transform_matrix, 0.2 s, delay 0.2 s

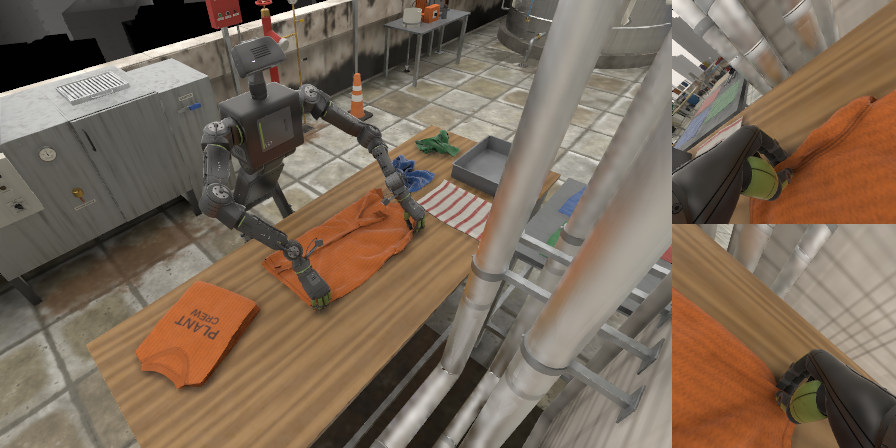R 630 -272 16, 4 -1 -100, 100 0 4, 0, tips 16 45 121, 20 59 125, 4 58 125, -13 54 122, -28 55 109. L 641 239 17, 3 0 -100, -99 -15 -3, 0, tips 16 -43 122, 20 -58 125, 4 -57 124, -12 -53 122, -28 -55 109. Base. Camera 1244 -748 1113, -54 49 -68, 70 71 -4
right matrix: -0.004 0.999 0.038 0.630 1.000 0.005 -0.013 -0.272 -0.013 0.038 -0.999 0.016; gripper: 0.000; thumb: 0.016 0.045 0.121; index: 0.020 0.059 0.125; middle: 0.004 0.058 0.125; ring: -0.013 0.054 0.122; little: -0.028 0.055 0.109
left matrix: 0.149 -0.988 0.028 0.641 -0.989 -0.149 0.001 0.239 0.003 -0.027 -1.000 0.017; gripper: 0.000; thumb: 0.016 -0.043 0.122; index: 0.020 -0.058 0.125; middle: 0.004 -0.057 0.124; ring: -0.012 -0.053 0.122; little: -0.028 -0.055 0.109
base: 0.000 0.000 0.000

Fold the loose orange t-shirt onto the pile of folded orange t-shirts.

right matrix: -0.005 0.999 -0.040 0.622 1.000 0.005 -0.012 -0.273 -0.012 -0.040 -0.999 0.036; thumb: 0.019 0.066 0.111; index: 0.020 0.041 0.118; middle: 0.004 0.050 0.121; little: -0.028 0.054 0.109
left matrix: 0.120 -0.992 -0.049 0.628 -0.993 -0.119 -0.015 0.241 0.009 0.051 -0.999 0.040; thumb: 0.019 -0.066 0.111; index: 0.020 -0.040 0.118; middle: 0.005 -0.051 0.121; little: -0.027 -0.054 0.109
